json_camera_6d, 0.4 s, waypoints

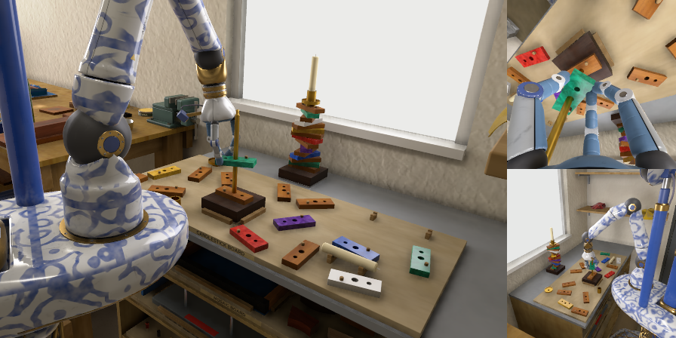R -77 -39 1046, 12 95 29, 19 -31 93, 24, tips 0 -44 149, 7 5 147, -7 4 147. Base. Camera 499, 5 -93 -36
{"arm": {"position": [-0.077, -0.039, 1.046], "rotation": [-0.974, 0.054, 0.219, 0.192, -0.306, 0.933], "gripper": 0.024, "thumb": [0.000, -0.044, 0.149], "index": [0.007, 0.005, 0.147], "middle": [-0.007, 0.004, 0.147]}, "base": [0.000, 0.000, 0.000]}

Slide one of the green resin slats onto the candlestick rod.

{"arm": {"position": [-0.077, 0.020, 1.068], "rotation": [-0.976, 0.046, 0.213, 0.189, -0.313, 0.931], "gripper": 0.010, "thumb": [0.000, -0.024, 0.145], "index": [0.001, -0.008, 0.141], "middle": [-0.002, -0.009, 0.142]}, "base": [0.000, 0.000, 0.000]}
